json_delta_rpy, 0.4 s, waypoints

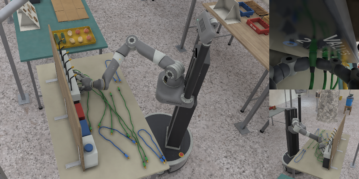R 812 76 859, 88 -21 -43, 29 -48 83, 8, tips 0 -19 156, 30 95 176, 0 11 159, -30 95 176. Base. Camera 232 1498 2454, 5 -68 -73, -98 -17 9

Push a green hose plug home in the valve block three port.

{"arm": {"position": {"x": -0.4, "y": 1.4, "z": 0.9}, "rotation": {"roll": 0.0, "pitch": 0.1, "yaw": 0.0}, "grip": 0.09, "thumb": {"thumb_x": 0.0, "thumb_y": -4.0, "thumb_z": 0.1}, "index": {"index_x": 0.0, "index_y": -0.1, "index_z": 0.4}, "middle": {"middle_x": 0.0, "middle_y": 3.5, "middle_z": 0.3}, "ring": {"ring_x": 0.0, "ring_y": 0.8, "ring_z": -0.5}}, "base": {"forward": -0.2, "left": 0.0, "turn_left": 0.0}}
